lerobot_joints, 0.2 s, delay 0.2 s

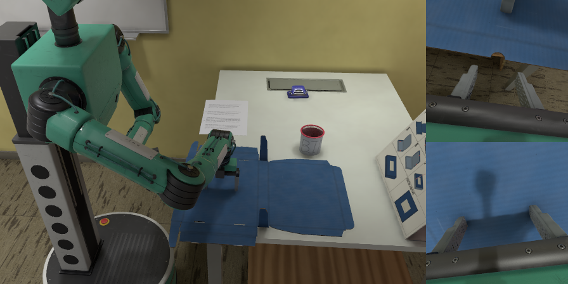R joints 71 19 -102 96 70 -74 -8, 506 -15 15, 0 0 -100, 100 -2 0, 100. L joints 13 19 -87 118 -36 -95 82, 325 -12 -10, 76 -1 -65, -2 -100 0, 60. Torso joints 628. Base. Camera 590 -1124 1030, -8 80 -59, 100 8 -2
{"right_j1.pos": 71.2, "right_j2.pos": 19.1, "right_j3.pos": -102.0, "right_j4.pos": 95.6, "right_j5.pos": 69.7, "right_j6.pos": -74.2, "right_j7.pos": -7.8, "right_grip.pos": 91, "left_j1.pos": 13.0, "left_j2.pos": 18.5, "left_j3.pos": -87.2, "left_j4.pos": 117.8, "left_j5.pos": -36.0, "left_j6.pos": -95.3, "left_j7.pos": 81.7, "left_grip.pos": 55, "t1.pos": 627.8, "forward.pos": 0.0, "left.pos": 0.0, "turn_left.pos": 0.0}

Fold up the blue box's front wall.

{"right_j1.pos": 70.4, "right_j2.pos": 19.0, "right_j3.pos": -102.6, "right_j4.pos": 95.0, "right_j5.pos": 68.6, "right_j6.pos": -73.2, "right_j7.pos": -7.7, "right_grip.pos": 91, "left_j1.pos": 15.2, "left_j2.pos": 18.2, "left_j3.pos": -85.3, "left_j4.pos": 118.7, "left_j5.pos": -33.1, "left_j6.pos": -95.7, "left_j7.pos": 79.9, "left_grip.pos": 55, "t1.pos": 626.7, "forward.pos": 0.0, "left.pos": 0.0, "turn_left.pos": 0.0}
